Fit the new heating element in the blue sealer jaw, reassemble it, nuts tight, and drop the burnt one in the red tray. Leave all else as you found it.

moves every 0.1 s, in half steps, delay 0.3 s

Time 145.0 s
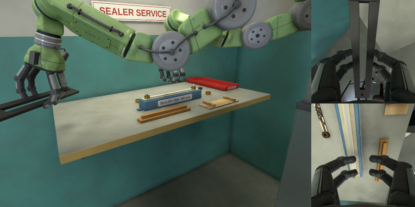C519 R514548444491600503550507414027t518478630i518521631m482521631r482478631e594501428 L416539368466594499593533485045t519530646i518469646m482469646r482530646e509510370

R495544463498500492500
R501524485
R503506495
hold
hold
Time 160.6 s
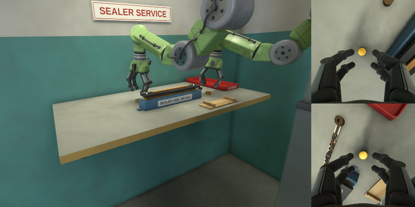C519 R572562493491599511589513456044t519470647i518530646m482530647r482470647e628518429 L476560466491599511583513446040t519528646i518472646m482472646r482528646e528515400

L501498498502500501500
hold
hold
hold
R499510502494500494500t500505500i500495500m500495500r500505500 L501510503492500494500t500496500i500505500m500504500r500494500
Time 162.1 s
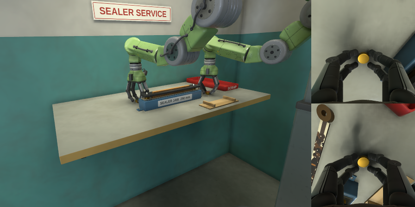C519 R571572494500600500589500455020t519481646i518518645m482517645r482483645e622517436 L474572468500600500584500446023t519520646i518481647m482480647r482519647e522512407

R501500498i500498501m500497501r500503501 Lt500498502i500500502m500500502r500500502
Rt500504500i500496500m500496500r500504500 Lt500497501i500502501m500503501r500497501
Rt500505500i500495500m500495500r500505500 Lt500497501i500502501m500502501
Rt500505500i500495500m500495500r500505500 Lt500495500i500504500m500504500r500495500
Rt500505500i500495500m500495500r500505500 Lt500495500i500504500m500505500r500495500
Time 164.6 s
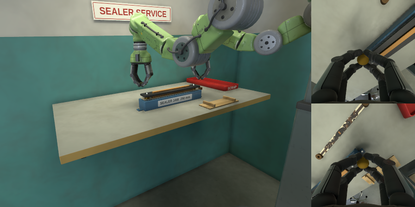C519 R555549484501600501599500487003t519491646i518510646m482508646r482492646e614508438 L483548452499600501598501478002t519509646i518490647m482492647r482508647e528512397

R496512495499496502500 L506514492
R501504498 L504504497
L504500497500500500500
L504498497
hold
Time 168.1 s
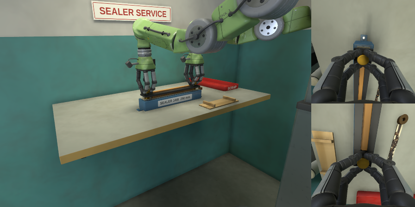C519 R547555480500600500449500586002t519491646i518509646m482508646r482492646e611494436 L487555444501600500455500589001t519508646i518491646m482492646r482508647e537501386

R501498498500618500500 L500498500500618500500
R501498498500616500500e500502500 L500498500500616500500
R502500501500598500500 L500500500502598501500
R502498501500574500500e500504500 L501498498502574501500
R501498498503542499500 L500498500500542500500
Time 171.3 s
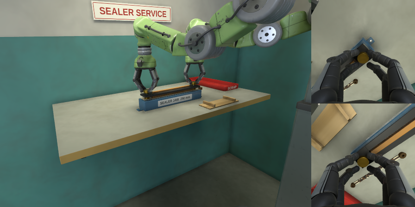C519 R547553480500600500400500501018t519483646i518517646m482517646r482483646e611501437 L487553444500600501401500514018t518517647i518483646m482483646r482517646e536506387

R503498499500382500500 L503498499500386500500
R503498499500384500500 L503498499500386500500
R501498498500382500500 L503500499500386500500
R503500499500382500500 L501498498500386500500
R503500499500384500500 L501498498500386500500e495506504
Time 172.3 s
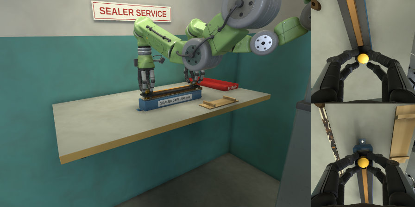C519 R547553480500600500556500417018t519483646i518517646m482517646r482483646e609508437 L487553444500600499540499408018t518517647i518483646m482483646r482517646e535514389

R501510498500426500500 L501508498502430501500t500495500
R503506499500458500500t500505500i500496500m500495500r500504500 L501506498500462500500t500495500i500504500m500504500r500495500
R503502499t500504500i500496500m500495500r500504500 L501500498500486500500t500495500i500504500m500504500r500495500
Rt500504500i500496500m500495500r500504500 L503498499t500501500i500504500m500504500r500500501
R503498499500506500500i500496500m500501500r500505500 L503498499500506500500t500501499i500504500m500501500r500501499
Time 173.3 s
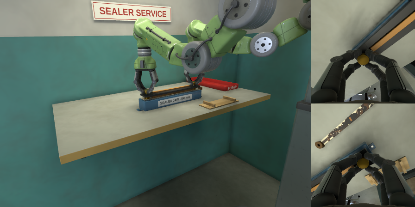C519 R547555480500600500600500493004t519490647i518510647m482512647r482489647e609510438 L487555444500600500596500472007t518512646i518489647m482488647r482513647e534516389

R503500499500612500500t500510496i500487493m500486494r500513493 L500498500502610501500t500494497i500508496m500508496r500490496
R503500499500612500500i500488494m500488495 L503496499502612501500i500509496m500508497
R503498499502612501500r500512495 L503496499500612500500
R503498499502610501500 L503498499500610500500r500490496
R503498499500610500500 L503496499502610501500
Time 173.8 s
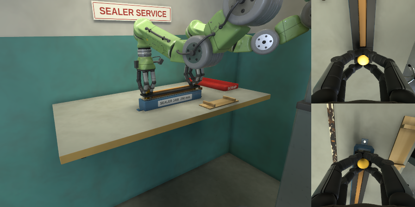C519 R547555480500600500556500417000t519492646i518508646m482510646r482492647e610507437 L487555444500600500538500408000t519507645i518491645m482491645r482509646e535512388

R502498501500612500500 L503496499502612501500
R502498501500612500500e493522505 L502498501500612500500e501476498
R503498499500610500500 L503498499499610502500
R503498499500610500500 L503496499499610502500
R503498499500612500500 L503498499500612500500
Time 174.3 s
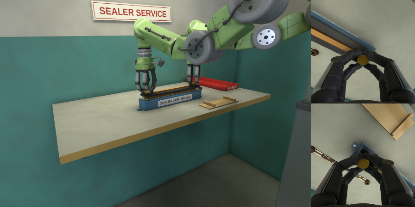C519 R547555480500600500458500409000t519494645i518507646m482509646r482493646e611503437 L487555444500600500440500420000t519507645i518491645m482492645r482509646e536509387

R503498499500612500500 L501496498500612500500
R503498499500612500500e500490500 L503496499500612500500
R503498499500612500500 L503498499500612500500
R503498499502610501500 L503498499502610501500
R503498499502612501500 L503496499502610501500
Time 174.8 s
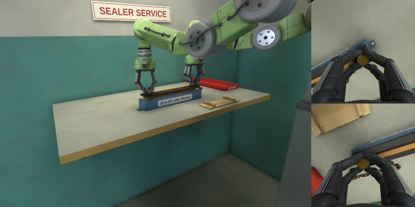C519 R547555480501600500401501489000t519494645i518507646m482509645r482493646e610503437 L487555444500600500400500510000t520507645i518491645m482491645r482508646e537503386

R503498499499612502500 L503496499500612500500
R503498499499612502500 L501498498500612500500
R503498499500612500500 L501498498500612500500
R503498499500612500500e500488500 L503496499500612500500e499492502
R503498499502612501500 L503498499500612500500
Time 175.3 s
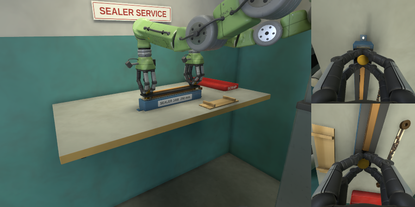C519 R547555480500600500439500580000t519494645i518507646m482509645r482492646e611499437 L487555444500600500457500590000t520506645i518491645m482491645r482508646e537499386

R503498499502610501500 L501498498502610501500e499502502
R503498499500610500500 L501496498502610501500
R503498499500608500500 L500498500500608500500e499502502
R503498499500592500500 L500498500500592500500
R501498498500568500500 L501496498500568500500
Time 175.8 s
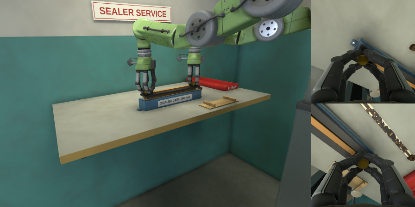C519 R547555480500600500537500593000t519494645i518507646m482509645r482492646e611495436 L487555444501600500555500583000t520506645i518491645m482492645r482508646e537497386

R501498498500538500500 L501496498500538500500
hold
Lt499497499i500505498m500504498r500494497
hold
hold
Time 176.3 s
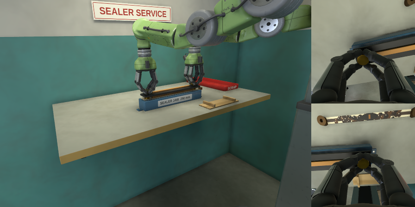C519 R547555480500600499589500545000t519494645i518507646m482509645r482492646e611491436 L487555444501600499597499526000t520506645i518491645m482492645r482508646e537496386

L502498501
R503496499t499503498i500491496m500492497r500510495 L503496499t499498499i500504498m500503498r500495498
R503494499t499498500i500499499m500498499r500502498 L503494499t499503500i500499500m500499500r500500499
R503492499t499491501i500507500m500506500r500494499 L500492500t499508501i500494501m500494501r500506501
R501490498t499490501i500510501m500508501r500492500 L501490498t499509501i500493501m500493501r500508501
R501490498t499490501i500510501m500508501r500492500 L503490499t500508501i500493501m500493501r500507501
Ri500508501r500494501 Lt500504500i500496500r500505500
R503498499500486500500t500499500i500503500m500502500r500498500 L503498499500486500500t500501500i500499500m500498500r500502500
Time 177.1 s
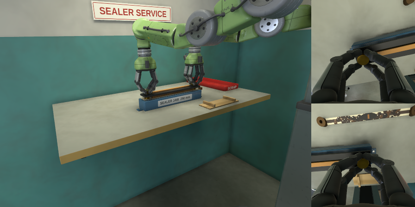C519 R547555480500600499589500545001t519491645i518508646m482510646r482490646e611491436 L487555444501600499597499526005t519510646i518489646m482489646r482511646e537496386

R503498499500458500500i500500499 L501500498500460500500r500500499
R503500499500430500500i500499500 L501500498500430500500r500499500
R503500499500406500500i500499500 L503498499500406500500
R501498498500392500500 L503498499500392500500
R501500498500390500500 L504498497500390500500
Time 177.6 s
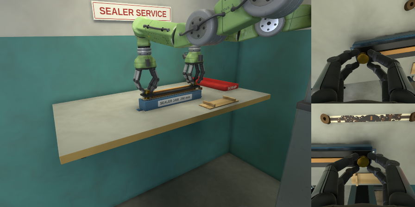C519 R547553480500600500582500557019t518482646i518518646m482517646r482482646e611491436 L487553444501600500592500538018t518517647i518483647m482483646r482518647e537496386

R503500499500390500500 L504498497499388502500
R503498499499388502500 L503498499499388502500
R503498499499388502500 L503500499500388500500
R503498499500390500500 L501500498500390500500
R503498499500390500500 L501498498500390500500
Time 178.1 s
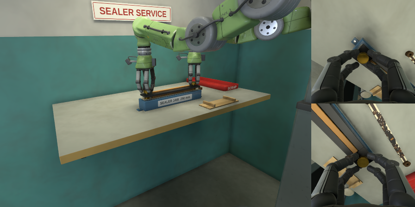C519 R547554480500600500512500599018t518483646i518517647m482517646r482483646e611495436 L487553444501600500532500595018t518517647i518483647m482483646r482517647e537501386

R501500498500388500500 L503498499500388500500
R501500498500388500500 L503498499500388500500
R501498498500388500500 L503500499500390500500
R503498499500390500500 L501498498500390500500
R503500499500390500500 L501498498500388500500
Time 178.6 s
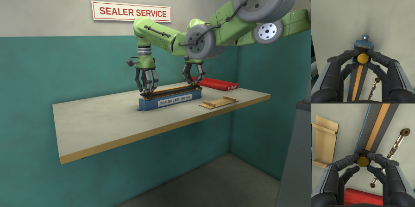C519 R547554480500600500415500553018t518483646i518517646m482517646r482483646e611498437 L487553444500600500428500569018t518517647i518483647m482483646r482517647e536506387

R503500499500388500500 L503498499500388500500
R501498498500388500500 L503500499500390500500
R501498498500388500500 L501500498500390500500
R503498499500390500500 L500498500500390500500
R503500499500390500500 L503498499500388500500
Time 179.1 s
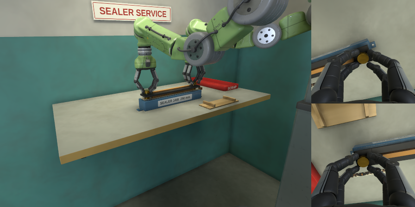C519 R547554480500600500411500454018t518483646i518517646m482517646r482483646e610502437 L487553444500600500404500473018t518517647i518483647m482483646r482517647e536511387

R503498499500388500500 L503498499500388500500
R501498498500388500500 L501498498500388500500e498502504
R503500499500388500500 L501498498500388500500e499494502
R503500499500390500500 L503498499500388500500
R504500497500390500500 L503498499500388500500e499500502
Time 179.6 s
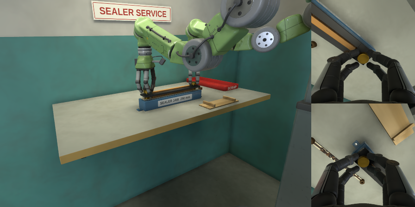C519 R547554480500600500494500400018t518483646i518517646m482517646r482483646e610506437 L487553444500600500473500404018t518517647i518483647m482483646r482517647e535515389

R501498498500388500500 L501498498500390500500
R501498498500388500500 L501498498500390500500e499502502
R503502499500400500500t500504500i500495500m500496500r500504500 L503502499502400501500t500495500i500505500m500505500r500495500
R503506499499420502500 L503506499500420500500
R503508499499448502500t500504500i500495500m500496500r500504500 L503506499500448500500t500495500i500505500r500495500
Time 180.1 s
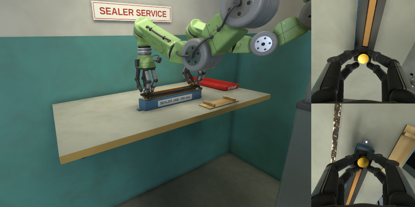C519 R547554480500600500576500435018t518483646i518517646m482517646r482483646e609509438 L487553444500600499561499421018t518517647i518483647m482483646r482517647e535515389

R503504499500478500500t500504500i500495500m500496500r500505500 L503504499500476500500t500495500i500505500m500505500r500495500
Rt500504500i500495500m500496500 Lt500495500i500505500m500505500r500495500
Rt500504500i500495500m500496500r500499500 Lt500494500i500505500m500505500r500494500
R503498499500516500500t500499500i500494500m500498500r500499500 L501498498500516500500t500500499i500506500m500499500r500493500
R501500498500542500500t500501500i500498499r500502499 L501500498500542500500t500497499i500503499m500503499r500496499
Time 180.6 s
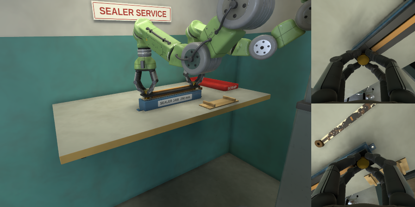C519 R547555480500600500600500501009t518487646i518512647m482514646r482486646e609512438 L487555444501600500598499480008t518512647i518488647m482487646r482512647e534517389

R501500498500570500500t500505498i500494497m500494497r500509497 L501500498500572500500t500494497i500508496m500508496r500492495
R501498498502594501500t500509496i500490494m500489495r500513495 L501500498500594500500t500490496i500512493m500514494r500487493
R501498498502606501500i500489495m500488495r500513495 L501498498502606501500i500513494
R501498498500610500500 L503498499502612501500
R501498498500612500500 L503498499500612500500
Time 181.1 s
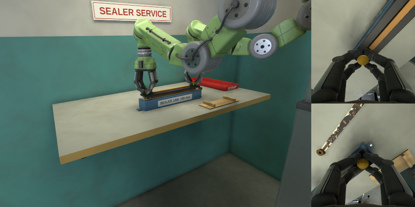C519 R548555480500600500596500473002t518489647i518508647m482512647r482488646e609511438 L487555444501600499589499454001t519509647i518491647m482490647r482510648e534516389

R501498498500612500500e499492502 L501496498500612500500e504478497
R501496498500612500500e496514503 L501498498500612500500
R500498500500612500500 L503498499502610501500
R500498500502612501500 L503496499502610501500
R500496500502610501500 L501498498500612500500
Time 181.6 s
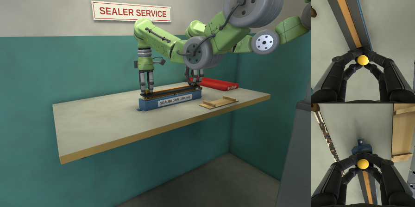C519 R548555480500600500529500404000t519492645i518506646m482510646r482490646e610508437 L487555444500600500508500400000t519507646i518492647m482492646r482509647e535512388

R502496501500612500500e500490500 L501498498499612502500e501476498
R502498501500612500500 L501498498499612502500
R502498501500612500500 L500498500500612500500
R502498501500612500500 L501498498500610500500
R502498501500612500500 L501498498502610501500
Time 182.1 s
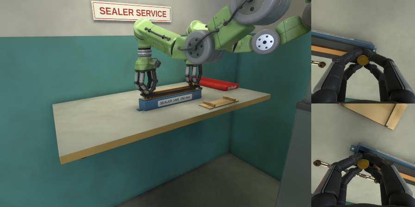C519 R547555480500600500433500426000t519493645i518506646m482510646r482490646e610508437 L487555444500600500419500442000t519507646i518492647m482492646r482509647e536508387

R502498501500612500500 L502498501500612500500
R502498501500610500500 L500498500500612500500
R502498501502610501500 L501498498500610500500
R504498500502612501500 L503498499502610501500
R504498500500612500500 L503498499502612501500
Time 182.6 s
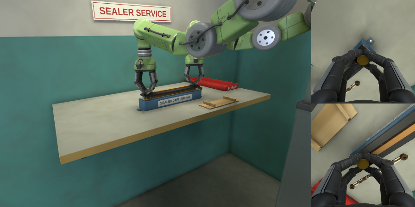C519 R547555480500600500402500520000t519492645i518506646m482509646r482490646e610503437 L487555444500600500408500540000t519507646i518492647m482492646r482509647e537503386

R503498499500612500500e500488500 L501498498500612500500e501494498
R503498499500610500500 L500498500500610500500
R503498499500612500500 L502498501500612500500
R503498499500612500500 L503498499500612500500
R503498499502612501500 L503498499502612501500
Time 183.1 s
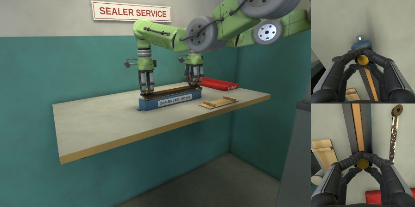C519 R547555480500600500467500594000t519492645i518506646m482509646r482490646e611499437 L487555444501600500486500599000t519506646i518492647m482492646r482509647e537500386

R503498499502610501500 L503498499502610501500
R503498499500600500500e500492500 L503498499500600500500e498494504
R503498499500582500500 L502498501500582500500
R503498499500554500500 L502498501500554500500
Rt500504499i500493497m500492497r500509497 L503496499500524500500
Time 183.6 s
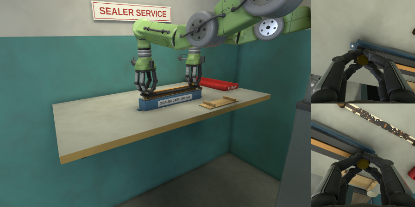C519 R547556480500600500555500583000t519492645i518506646m482509646r482490646e611494436 L487555444500600500571500570000t519506646i518492647m482492646r482509647e537496386

Rt500502499i500495497m500494497r500507497
R501498498500500500500
hold
hold
R503494499i500495498m500494498r500506498 L503496499t499495497i500510495m500509496r500490495
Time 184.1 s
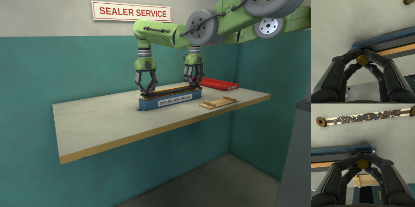C519 R547555480500600500589500545000t519492645i518506645m482510646r482490646e611493436 L487555444500600500597500525000t519506646i518492647m482492646r482509647e537496386

R503492499t500497501i500501500m500499499r500500499 L503492499t499501499i500503498m500502499r500497498
R503490499t499493501i500508501m500505500r500495500 L503490499t499508500i500494499m500494500r500505499
R504488497t499491502i500510501m500507501r500494501 L503488499t499509501i500492500m500491501r500508500
R504490497i500510501m500506501r500494501e500494500 L503488499t499509501i500491500m500491501r500508500e498504504
R503496499500496500500i500506500e499500502 L503494499500496500500i500495501m500493501r500506501e498504504
R502498501500472500500t500499500i500502500m500501500r500498500 L500498500500472500500t500501500m500498500r500502500
R500498500500444500500 L500500500500444500500
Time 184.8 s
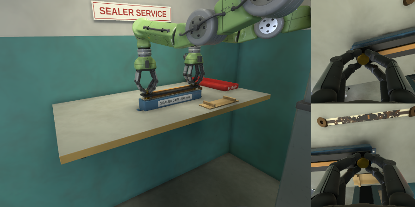C519 R547554480500600500589500545010t518486646i518512646m482514646r482486646e611492436 L487554444500600500597500526009t518513646i518488646m482487646r482513646e537495386

R501502498500416500500i500499500 L501500498500416500500m500501500r500499500
R501500498500398500500 L504498497500398500500m500501500
R504498497500390500500 L504498497500390500500
R504498497500388500500 L503500499500390500500
R503500499499390502500r500501500 L503500499500390500500
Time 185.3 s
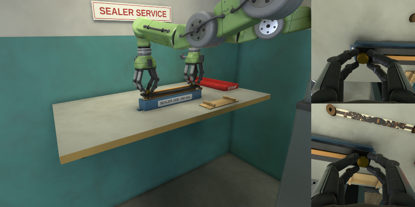C519 R547554480500600500566500575018t518483647i518518647m482517647r482483647e611494436 L487554445500600500580500560018t518517647i518482647m482482647r482518646e537497386

R502498501499390502500 L501498498500390500500
R503498499500388500500 L501498498500388500500
R501498498500388500500 L501498498500388500500
R501500498500388500500 L503500499500390500500
R503500499500388500500 L503498499500390500500
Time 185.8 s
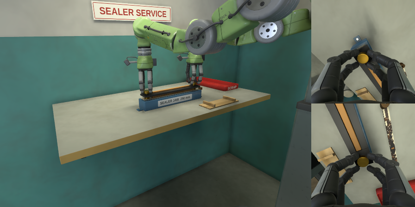C519 R547554480500600500471500596018t518483647i518517647m482517647r482483647e611497436 L487554444500600500491500600018t518517647i518482647m482483647r482517647e537503386

R503498499500388500500 L503498499500388500500
R503498499500390500500 L503498499500388500500
R501500498500388500500 L503498499500390500500
R501500498500388500500 L501500498498390499500
R503498499500390500500 L501500498500388500500
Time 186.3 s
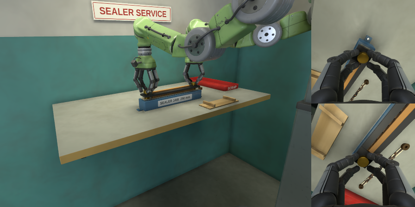C519 R547554480500600500403500523018t518483647i518517646m482517647r482483647e611501437 L487554444500600501410499544018t518517647i518482647m482483647r482517647e536508387

R503498499500388500500 L501498498500388500500
R503498499500388500500 L503498499500390500500
R503498499500388500500 L503498499500388500500
R501500498500388500500 L503498499500388500500
R501500498500390500500 L501498498500390500500e496506503
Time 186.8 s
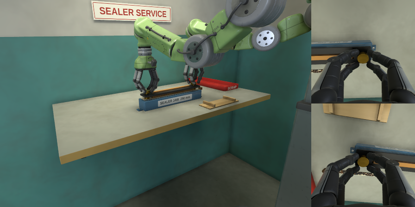C519 R547554480500600500430500429018t518483647i518517646m482517647r482483647e610504437 L487554444500600500416500445018t518517647i518483647m482483647r482517647e535512388

R501498498500390500500e496506503 L501498498500390500500e499498502
R503498499500388500500e499498502 L503500499500388500500e500496500
R503498499500388500500 L503498499500390500500
R504500497500388500500 L503498499500390500500e499500502
R503498499501388503500 L501500498502388501500e500496500
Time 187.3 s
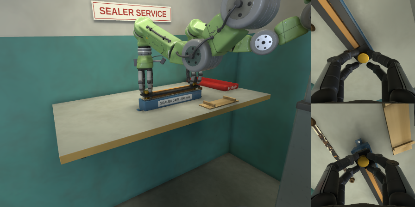C519 R547554480500600500525500403018t518483647i518517646m482517647r482483647e609508437 L487553444500600499504499400018t518517647i518483647m482483647r482517647e535514389

R501500498499392502500t500503500i500497500m500497500r500503500 L501500498502392501500t500497500i500503500m500503500r500497500
R503506499500410500500t500506500i500495500m500495500r500506500 L503504499500410500500t500495500i500506500m500506500r500495500
R503508499500432500500m500495500 L503508499500432500500t500495500r500495500
R503508499500464500500t500506500i500495500m500495500r500506500 L503508499500464500500t500495500i500506500m500506500r500495500
Rt500506500i500495500m500495500r500501500 L503502499500488500500t500495500i500506500m500506500r500495500
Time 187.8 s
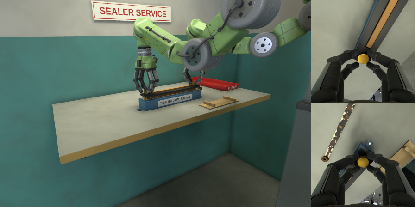C519 R547554480500600500596500471017t518483647i518516647m482517647r482484647e609511438 L487554444500600500587500450017t518516647i518483647m482483647r482517647e535515389

Rt500506500i500495500m500499500 Lt500499500i500506500m500503500r500494500
R503500499500504500500t500502499i500498499m500498499r500503499 L503498499500506500500i500506499m500500499r500494499
R503500499500528500500t500505497i500494497m500493497r500509497 L501498498500528500500i500506499r500493499
R503500499500556500500t500508496i500489495m500488495r500514495 L501498498500556500500t500494498i500507497m500508497r500494497
R503500499500584500500i500491496r500512495 L503498499502584501500t500490496i500511494m500514495r500489494
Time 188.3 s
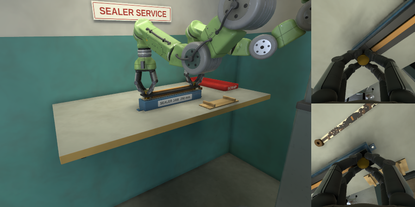C519 R547555480500600500600500502004t518491648i518511647m482512647r482488647e609512438 L487555444500600500598500481004t518510647i518490648m482489648r482511647e534517389

R503498499500602500500t500505497i500493497m500491496r500509496 L503500499502602501500t500489495i500513493m500515494r500487493
R503498499502610501500t500506497i500492497m500491496r500509496 L503498499500610500500t500492496i500512494m500511495r500488494
R503498499502612501500i500491496m500490495r500510495 L503498499500612500500t500492497i500513494m500512495r500487495
R503498499500612500500t499507497m500489496r500511495 L503498499500612500500
R503498499500610500500e499490502 L501498498500610500500e504478497
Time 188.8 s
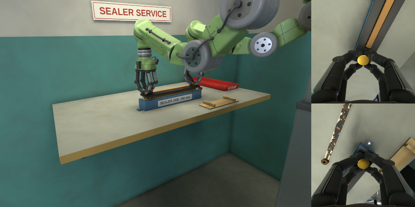C519 R547555480500600500585500448000t519493646i518508646m482510646r482492646e609510438 L487555444500600500572500430000t519508646i518492647m482492646r482509647e535515388

R503498499500610500500i500491496 L501498498500610500500m500511495
R501498498500610500500m500489495 L501498498500612500500
R501498498500612500500 L501498498502612501500
R501498498500612500500 L501498498502610501500
R503498499500610500500 L501498498500610500500
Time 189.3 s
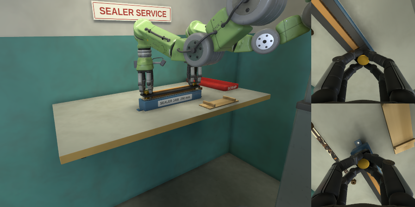C519 R547556480500600500499500400000t519493646i518508646m482509646r482492646e610506437 L487555444500600500477500403000t519507646i518492647m482493646r482509647e536510387

R503498499500610500500 L501498498499612502500
R503498499500612500500 L501498498500610500500
R503498499500612500500 L501498498500610500500
R500498500500612500500 L501498498502612501500
R502498501500612500500 L501498498502612501500
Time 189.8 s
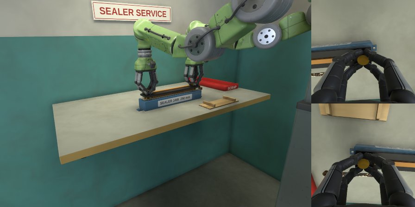C519 R547556480500600500420500440000t519493646i518508646m482509646r482492646e611502437 L487555444500600500408500460000t519507646i518492647m482493646r482509647e537506387

R503498499502610501500 L500498500500612500500
R502498501502610501500 L500498500499612502500
R502498501500612500500 L500498500499612502500
R502498501500612500500 L500498500500610500500
R502498501500612500500 L500498500500612500500
